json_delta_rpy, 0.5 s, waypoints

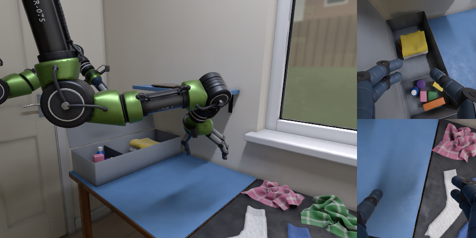R 491 -379 202, 44 0 -90, 28 -95 14, 109, tips 0 -64 145, 12 63 147, -12 63 146. L 478 142 332, 57 -16 -80, -36 -93 -8, 42, tips 0 30 145, 12 -30 146, -12 -30 146. Base. Camera -89 -759 467, 74 64 -22, 66 -76 1

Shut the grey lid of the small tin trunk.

{"right": {"position": {"x": 0.0, "y": 0.1, "z": 0.0}, "thumb": {"thumb_x": 0.0, "thumb_y": -0.3, "thumb_z": -0.1}, "index": {"index_x": 0.0, "index_y": 0.5, "index_z": -0.2}, "middle": {"middle_x": 0.0, "middle_y": -0.1, "middle_z": 0.0}}, "left": {"position": {"x": 44.1, "y": 96.4, "z": 62.3}, "rotation": {"roll": -10.5, "pitch": -5.1, "yaw": 11.0}, "grip": 0.28, "thumb": {"thumb_x": 0.0, "thumb_y": -2.6, "thumb_z": 0.8}, "index": {"index_x": 0.0, "index_y": 1.8, "index_z": 0.8}, "middle": {"middle_x": 0.0, "middle_y": 2.0, "middle_z": 0.7}}}
